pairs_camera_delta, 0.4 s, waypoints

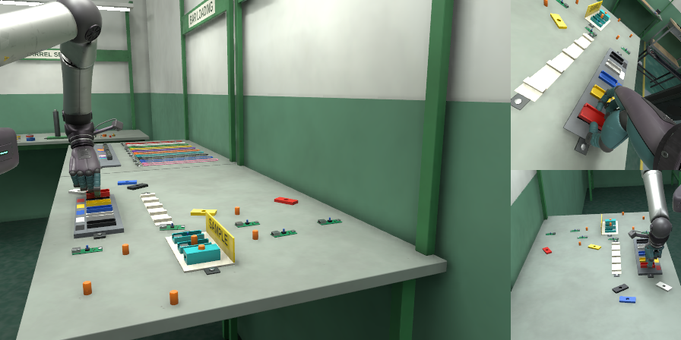R -434 70 1154, 4 94 33, 38 29 -88, 13, tips 17 27 107, 18 66 108, 6 45 63, -10 43 56, -22 42 51. Base. Camera 302, -1 -98 -19

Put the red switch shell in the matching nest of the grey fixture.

position x=+1 y=+6 z=+1 rotation rx=+0.9 ry=-0.2 rz=-1.4 grip=-13 thumb thumb_x=+0 thumb_y=+5 thumb_z=-2 index index_x=+1 index_y=-9 index_z=-4 middle middle_x=+0 middle_y=+0 middle_z=+0 ring ring_x=+0 ring_y=+0 ring_z=+0 little little_x=+0 little_y=+0 little_z=+0 | base forward=+0 left=+0 turn_left=+0.0
